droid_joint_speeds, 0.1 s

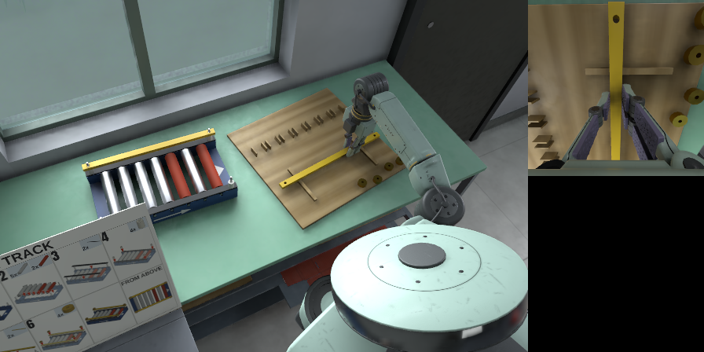R joints 96 105 -83 79 -76 99 83, 557 -476 37, 1 0 -100, -99 15 -1, 17. Torso joints 604. Base. Camera 132 344 1083, 40 -42 -81, -67 -74 5

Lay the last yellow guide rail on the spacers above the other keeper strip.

[-0.02, 0.06, 0.04, -0.06, 0.05, 0.06, -0.02, 0.93, 0.000, 0.000, 0.000, 0.00]
